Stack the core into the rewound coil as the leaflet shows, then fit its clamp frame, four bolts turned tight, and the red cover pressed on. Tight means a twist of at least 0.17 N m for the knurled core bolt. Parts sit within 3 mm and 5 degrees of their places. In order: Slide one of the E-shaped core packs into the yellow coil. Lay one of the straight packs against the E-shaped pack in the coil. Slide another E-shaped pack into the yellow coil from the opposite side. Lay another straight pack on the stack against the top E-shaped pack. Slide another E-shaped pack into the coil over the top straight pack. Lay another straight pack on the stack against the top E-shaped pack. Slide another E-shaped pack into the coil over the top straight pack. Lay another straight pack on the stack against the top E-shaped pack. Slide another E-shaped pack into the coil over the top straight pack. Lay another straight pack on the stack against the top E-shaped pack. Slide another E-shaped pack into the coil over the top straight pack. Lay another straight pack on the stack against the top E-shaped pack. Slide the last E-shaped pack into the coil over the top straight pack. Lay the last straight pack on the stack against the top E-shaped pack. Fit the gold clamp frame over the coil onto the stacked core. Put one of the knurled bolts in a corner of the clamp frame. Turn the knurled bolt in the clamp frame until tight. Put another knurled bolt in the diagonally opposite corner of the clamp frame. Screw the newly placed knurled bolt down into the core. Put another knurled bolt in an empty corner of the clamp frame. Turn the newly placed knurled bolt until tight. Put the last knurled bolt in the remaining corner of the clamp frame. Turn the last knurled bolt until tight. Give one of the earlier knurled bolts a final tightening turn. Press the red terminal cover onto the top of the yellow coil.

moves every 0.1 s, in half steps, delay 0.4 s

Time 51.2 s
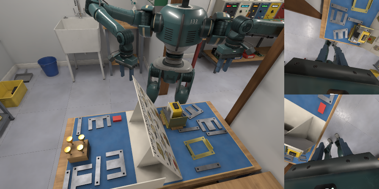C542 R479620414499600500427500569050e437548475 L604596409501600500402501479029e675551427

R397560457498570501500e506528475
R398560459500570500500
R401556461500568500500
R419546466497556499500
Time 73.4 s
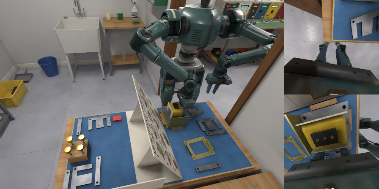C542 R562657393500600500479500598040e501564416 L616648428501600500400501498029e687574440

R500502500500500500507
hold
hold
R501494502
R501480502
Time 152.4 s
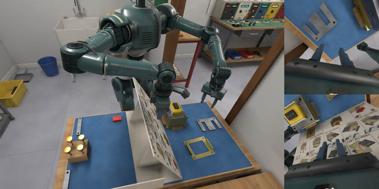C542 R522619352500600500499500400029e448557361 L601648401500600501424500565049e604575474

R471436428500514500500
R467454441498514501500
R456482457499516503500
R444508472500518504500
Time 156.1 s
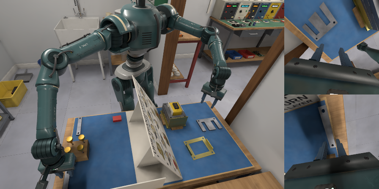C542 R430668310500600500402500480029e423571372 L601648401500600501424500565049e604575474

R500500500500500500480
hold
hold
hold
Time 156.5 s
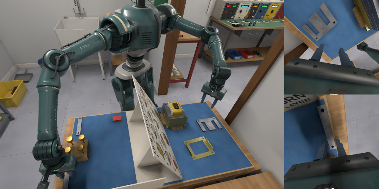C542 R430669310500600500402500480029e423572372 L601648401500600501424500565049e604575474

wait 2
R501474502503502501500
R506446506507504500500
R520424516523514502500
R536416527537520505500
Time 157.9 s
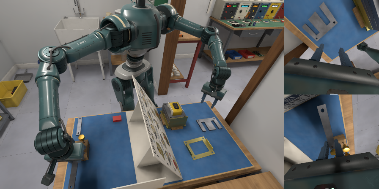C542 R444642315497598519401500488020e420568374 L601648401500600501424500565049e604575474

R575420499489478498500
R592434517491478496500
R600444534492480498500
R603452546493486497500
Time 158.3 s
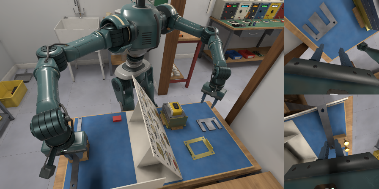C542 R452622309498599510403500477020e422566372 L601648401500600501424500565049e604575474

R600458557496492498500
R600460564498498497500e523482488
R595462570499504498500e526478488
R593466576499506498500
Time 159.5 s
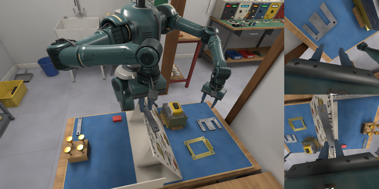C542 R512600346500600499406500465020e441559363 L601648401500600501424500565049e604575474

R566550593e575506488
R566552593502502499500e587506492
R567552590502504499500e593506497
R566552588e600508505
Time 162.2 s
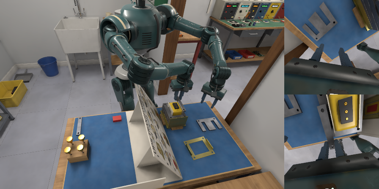C542 R558649411499600499402499479020e501573366 L601648401500600501424500565049e604575474

hold
R500500500500500500510
R500500500500500500507
hold
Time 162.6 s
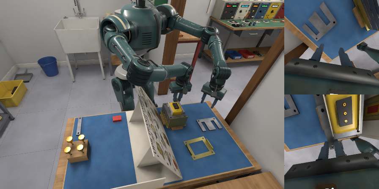C542 R558651410500600499402499479020e501574366 L601648401500600501424500565049e604575474

hold
R496500509
R494500528
R491500541
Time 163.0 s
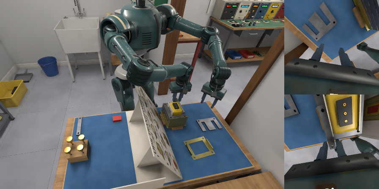C542 R558651410500600499402499479027e501574366 L601648401500600501424500565049e604575474

R491500546
R487500532
R477504512e496494498
R477504491e486492492
R492502477
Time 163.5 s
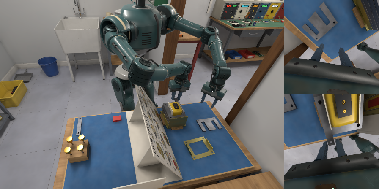C542 R556651417500600499402499479027e504575368 L601648401500600501424500565049e604575474

R504500469
R507500467
R507500470
R504500476
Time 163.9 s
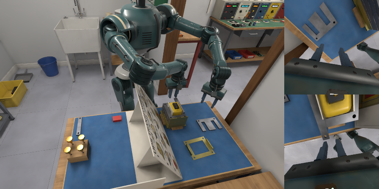C542 R552652418500600499402499479027e502574366 L601648401500600501424500565049e604575474

R503500482
R503500486
R504500491
hold
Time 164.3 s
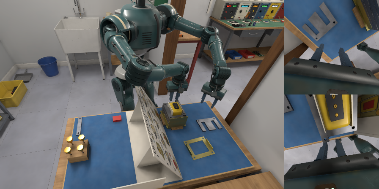C542 R554652412499600500402499479027e499573365 L601648401500600501424500565049e604575474

hold
hold
R496488509500498500500 L505500523502484499500
R492470514500496500503 L513500551502466499500
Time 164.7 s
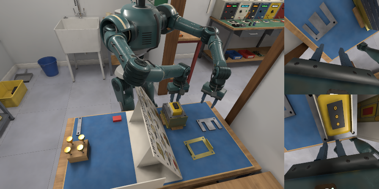C542 R554652409499600500402499479027e498573365 L601648401500600501424500565049e604575474

R489448505500488500500 L524500582500446500500
R488430484500478500500 L529500605498430501500
R483410466500468500500 L530498614500422500500
R479394456500462500500 L529500617501420502500
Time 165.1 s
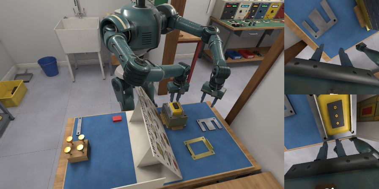C542 R553649411499600500403499478029e498572365 L603648406501600502417500556049e607574478

R477384453500460500500e443436489 L530500618500420500500
R476386456500460500500 L530500618500420500500
R478384455500458500500 L530500618501418502500
R478390455501460502500 L529500617501420502500
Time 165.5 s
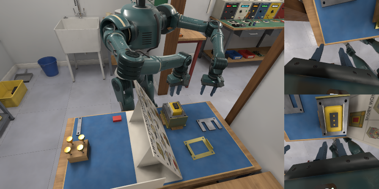C542 R549627403500600499411500454030e489562361 L610648433500600501400500496049e618571501

R481410462501468502500 L531500615503420501500
R487438475498476501500 L530500611503424501500
R494466487 L525502591502438499500e481492586
R500490496500496500500 L518502565500456500500
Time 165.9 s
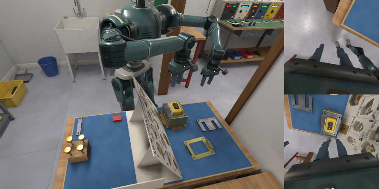C542 R545602393500600500428500430030e478551360 L616648459500600500420500440049e621570527

L509500532500478500500
hold
hold
L502500499
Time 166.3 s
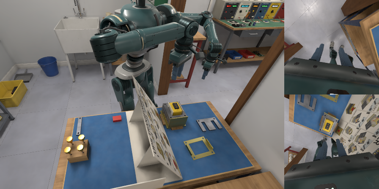C542 R543596391500600499434499425030e475548361 L621648475501600500449501414049e617569546

hold
B500501495
B500501485
L500500500500498500500 B501502473
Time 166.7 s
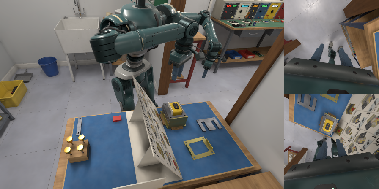C542 R544596391500600499434500425030e475549361 L621648477501600501451501413049e616569547

B501503463
B501504454
L500500500 B501504445
B501505437
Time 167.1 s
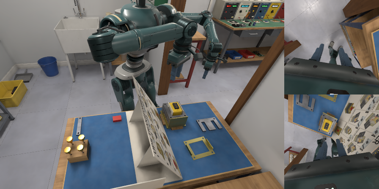C542 R539596389500600499430499428030e470549362 L621648470501600501447501415049e619569543

B501505432
B501505427
B501506423
B502506420
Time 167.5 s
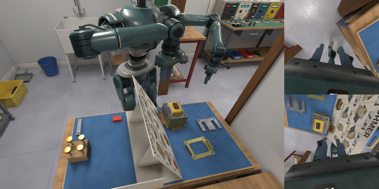C542 R525596384500600499420499439030e452549369 L619648453501600501435501424049e628569523

B502506420
B502506422
B501506425
B501506427
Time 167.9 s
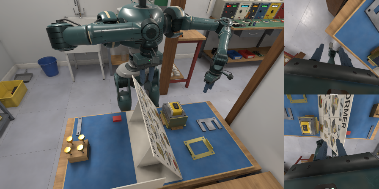C542 R503596382500600499409500459030e428549383 L610648427501600501420501441049e635569493

B501505434
B501505440
B501504449
B501503458
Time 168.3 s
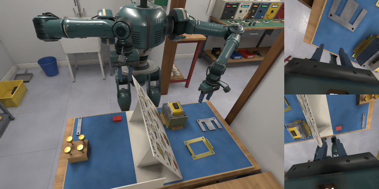C542 R481596384500600499402500481030e408549403 L596648404501600500408501460049e635569463

B501502467
B500502478
B500501489
hold
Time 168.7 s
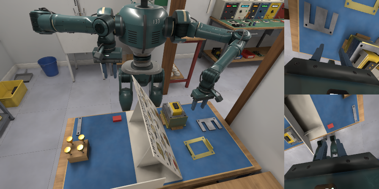C542 R466596389500600500400500498030e398549419 L581648389501600500403501477049e631569442

hold
hold
hold
R497504499 L504502500
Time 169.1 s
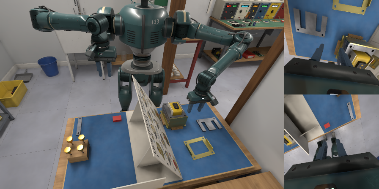C542 R463596391500600500400500501030e395549423 L579648387501600500402501480049e629569436

R486520497500498500500 L521510496
R472544494500496500500 L544522491
R454570491500494500500 L570536486
R440588488500490500500 L589544484500498500500
R433598488500490500500 L585542484
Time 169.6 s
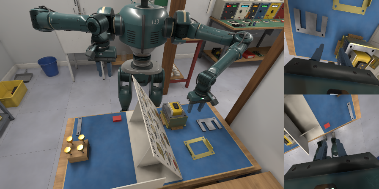C542 R462597390499600499400499501030e394550424 L580649387501600500402501480049e630569437

R433600488498490501500 L568532488
R432602486498488501500 L542522492
R432602486500488500500e475530532 L523512495
R432600486500490500500 L509504499
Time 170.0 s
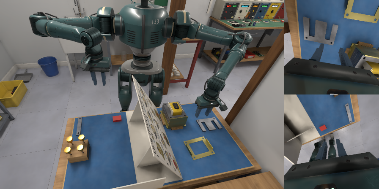C542 R452613388500600500400500495030e387559430 L595656384501600500402501479049e632572442

R432600486498490501500 L504500500
R433598488498490501500
R436596489500490500500
R449576490500492500500
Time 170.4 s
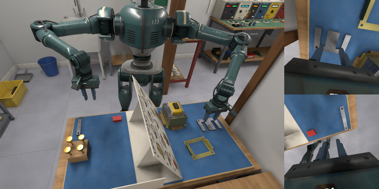C542 R437635386500600500401500486030e382567436 L604661383500600500402501479049e633573443

R462556493498494501500
R481526496
hold
R500500500
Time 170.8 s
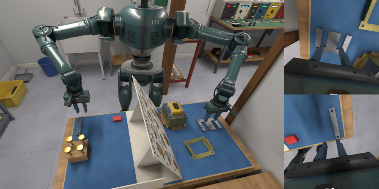C542 R424656383500600500402500479030e381574439 L604660383501600500402501479049e633573443

hold
L500502500
L498512501e496494490
L499524503e494498487
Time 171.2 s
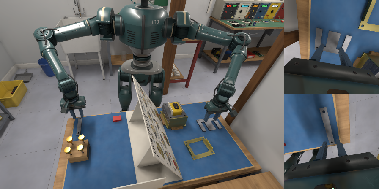C542 R420661383499600499403499477030e381575439 L604660383501600500402501479049e633573443

L500528500e495508492
L501528502
R500500500 L500522500
R500500500 L500516500
L500508500
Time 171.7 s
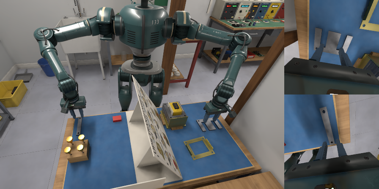C542 R420661383499600499403499477030e381575439 L604664383501600500402501479049e632573442

hold
hold
L500500500502500499478
hold
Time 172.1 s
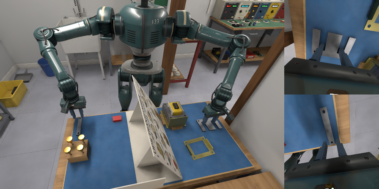C542 R420661383499600499403499477030e381574439 L604668383501600500402501479049e631574441

hold
hold
hold
hold
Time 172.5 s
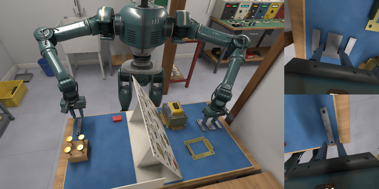C542 R420661383499600499403499477030e381574439 L604668383501600501402501479041e631575440

L498476501500504500500
L495454503500510500500
L484448505498526501500
L475454513500544500500
L462456519500568500500
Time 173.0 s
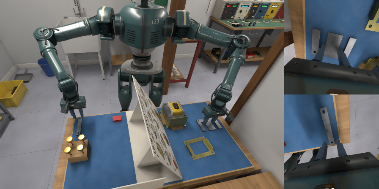C542 R420661383499600499403499477030e381574439 L604668383501600501402502479039e631574441

L454454525500584500500
L449452528500592500500
L449454528501594502500e504482502
L449460528501594502500
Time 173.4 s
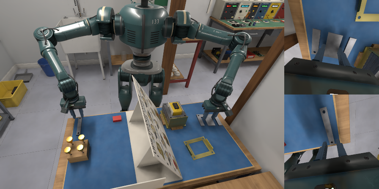C542 R420661383499600499403499477030e381574439 L600658385501600501400501504039e633571444

L449468528500592500500
L457480525500580500500
L465488520501566502500
L477494512501542502500
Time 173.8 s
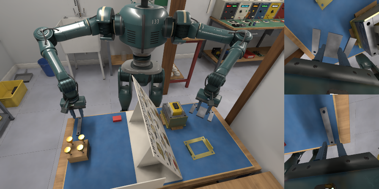C542 R420661383499600499403499477030e381575439 L589649391501600501426500567039e633568445

L485498507500524500500
L495498503
hold
hold
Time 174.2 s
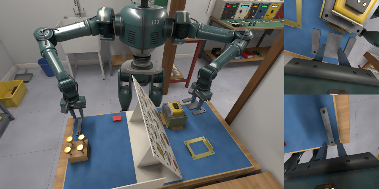C542 R420661383499600499403499477030e381575439 L580645396501600501473499596039e633568443

hold
hold
hold
hold
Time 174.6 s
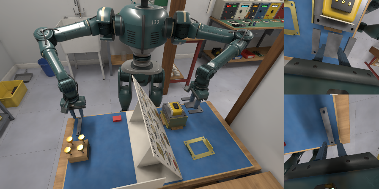C542 R420661383499600499403499477030e381575439 L579645396501600501479499598039e633568443

L485510495
L470520491
L466516488
L472504489
L474498493e488494477
L472496497
L468496494
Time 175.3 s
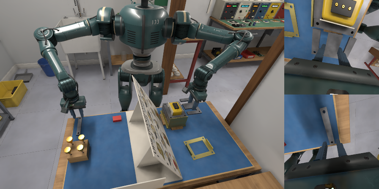C542 R420661383499600499403499477030e381575439 L576648395502600501479499598039e630569438

L468498494
L471500495
L476500496
L486498497
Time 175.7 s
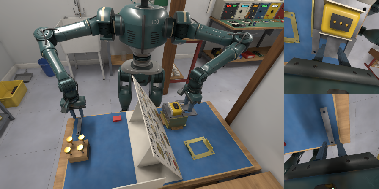C542 R420661383499600499403499477030e381575439 L569648393502600501479500598039e627569432

hold
L500498500
hold
L501500502500500500510
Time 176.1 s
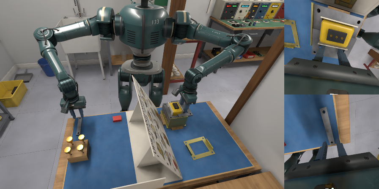C542 R420661383499600499403499477030e381575439 L564649392502600500479500598039e624569428

L501500502500500500507
hold
L500502500
hold
hold
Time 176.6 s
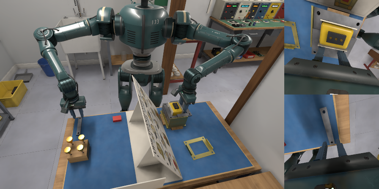C542 R420661383499600499403499477030e381575439 L564649392502600500479500598046e624569428

R501512502 L500488500
R501524502 L503476501
R501530502 L524478504
R500526500 L543488508
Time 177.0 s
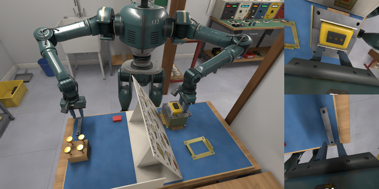C542 R420661383499600499403499477030e381575439 L564649392502600500479500598046e624569428

R502522499 L554498511
R502516499500500500479 L552508512
R500508500 L533530507
L508546502e497510495
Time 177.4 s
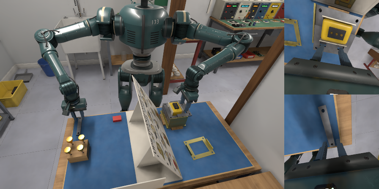C542 R420667383499600499403499477030e382577438 L568645393501600500479500598046e627568433

L486534497e490504480
L474512493
L471502495
L472500497
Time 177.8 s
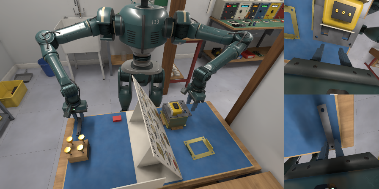C542 R420669383499600499403499477020e382578437 L575651394501600501479499598046e630570438

L476500496
L483498496
L489498498501500502500
L493500497
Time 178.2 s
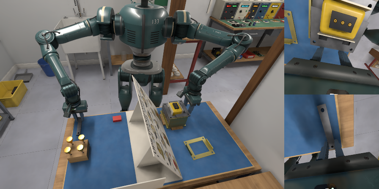C542 R420669383499600499403499477020e382577437 L570652393502600501479500598046e627570433

L496500498
hold
hold
R501478502 L511488498498496501500
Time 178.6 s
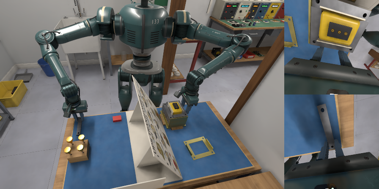C542 R420669383499600499403499477020e382578437 L568652393501600501479499598047e626570431

R508452502 L525478494498488501468
R527432502 L534470476500466500500
R550424504 L535470454500444500500
R568418506e510470479 L535468432499424498500
R582410509 L534468419499410498500e484486475
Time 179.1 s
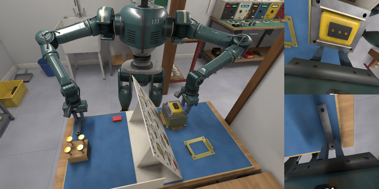C542 R420666383499600500403499477020e381576438 L569650392501600501477499597046e627569433

R587404511 L521482413500408500500e471490459
R586404509 L501504409500414500500
R584408508502500499500 L480532406500420500500
R584408508 L464550399499422498500
